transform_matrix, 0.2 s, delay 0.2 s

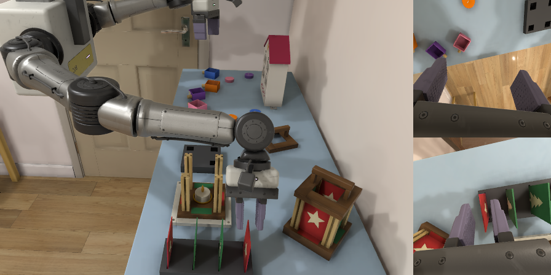R 641 -636 145, 0 -51 -86, -100 0 0, 26. L 529 -1 323, 6 -13 -99, -36 -93 10, 94. Base. Camera 571 -1062 617, -3 83 -55, 100 5 1
right matrix: -0.002 -1.000 -0.003 0.641 -0.861 0.003 -0.508 -0.636 0.508 0.001 -0.861 0.145; gripper: 0.026
left matrix: 0.930 -0.362 0.061 0.529 -0.352 -0.926 -0.133 -0.001 0.104 0.102 -0.989 0.323; gripper: 0.094
base: 0.000 0.000 0.000

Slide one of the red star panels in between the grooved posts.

right matrix: 0.000 -1.000 -0.001 0.640 -0.861 0.001 -0.509 -0.637 0.509 0.001 -0.861 0.137
left matrix: 0.930 -0.362 0.060 0.529 -0.352 -0.926 -0.133 -0.001 0.104 0.103 -0.989 0.323
